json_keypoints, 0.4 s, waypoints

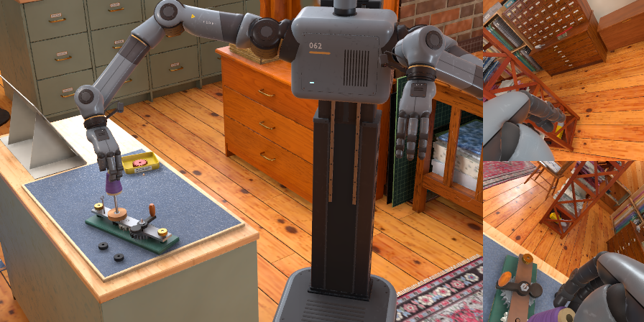R 440 -594 196, 1 -2 -100, 73 69 -1, 25, tips 17 25 123, 25 66 124, 6 67 124, -14 43 57. L 558 215 433, 0 1 -100, -100 1 0, 96, tips 17 13 122, 29 -106 123, 6 -107 125, -18 -107 121. Base. Camera 1977 252 1094, -85 -26 -45, -27 96 -3
{"right": {"points": [439.3, -591.7, 316.4, 423.6, -609.5, 196.6, 456.6, -578.5, 196.3], "thumb": [17.2, 24.9, 123.3], "index": [25.3, 66.3, 124.3], "middle": [5.6, 67.1, 124.2], "ring": [-13.6, 42.8, 56.7]}, "left": {"points": [558.4, 213.8, 552.6, 500.1, 215.3, 432.8, 616.1, 214.4, 432.5], "thumb": [16.9, 12.7, 121.9], "index": [29.1, -106.0, 123.5], "middle": [5.6, -106.9, 124.6], "ring": [-18.0, -107.0, 121.0]}, "base": [0.0, 0.0, 0.000]}

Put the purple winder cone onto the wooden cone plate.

{"right": {"points": [438.8, -591.7, 308.4, 428.4, -604.6, 188.6, 450.9, -583.5, 188.3], "thumb": [17.6, 37.1, 120.3], "index": [24.3, 60.0, 122.6], "middle": [5.6, 60.4, 121.5], "ring": [-13.5, 42.9, 56.7]}, "left": {"points": [558.4, 214.0, 552.6, 500.1, 215.5, 432.8, 616.1, 214.7, 432.5]}}
